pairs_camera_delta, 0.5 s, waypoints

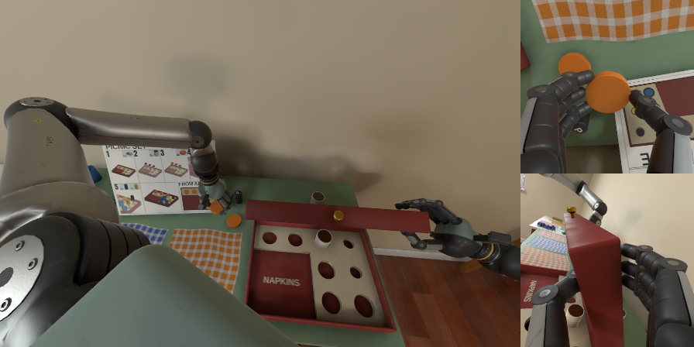R 355 104 452, -90 -40 16, 43 -88 21, 32, tips 0 -25 145, 23 24 147, 0 24 146, -23 25 147. L -163 122 708, 0 70 72, -97 -16 16, 53, tips 0 37 145, 23 -25 147, 0 -34 146, -23 -26 147. Base. Head 32 46. Camera 682, 0 -70 -72

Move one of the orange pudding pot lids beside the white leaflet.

R: position x=+0 y=+0 z=+0 grip=-1 thumb thumb_x=+0 thumb_y=+1 thumb_z=+0 index index_x=+0 index_y=+0 index_z=+0 middle middle_x=+0 middle_y=+0 middle_z=+0 ring ring_x=+0 ring_y=-1 ring_z=-1 | L: position x=-32 y=+39 z=+18 rotation rx=-0.1 ry=-4.3 rz=-3.8 grip=-15 thumb thumb_x=+0 thumb_y=-10 thumb_z=-2 index index_x=+0 index_y=+6 index_z=-2 middle middle_x=+0 middle_y=+5 middle_z=-1 ring ring_x=+0 ring_y=+6 ring_z=-1 | base forward=+0 left=+0 turn_left=+0.0 | head pan=-0.2 tilt=+0.0
